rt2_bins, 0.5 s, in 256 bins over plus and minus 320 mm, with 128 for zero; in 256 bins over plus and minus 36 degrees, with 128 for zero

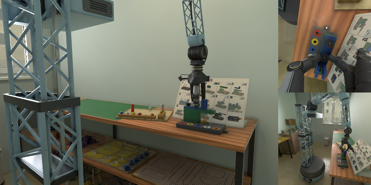R 629 -283 136, 0 0 -100, 95 33 0, 20, tips 0 -23 175, 30 109 170, 0 20 177, -30 113 167. Base. Camera -396 -732 332, 76 64 -12, 65 -76 -1

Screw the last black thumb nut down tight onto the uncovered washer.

0 128 128 128 128 128 106 246 128 128 128 128 127 128 128 128 128 128 124 130 128 128 128
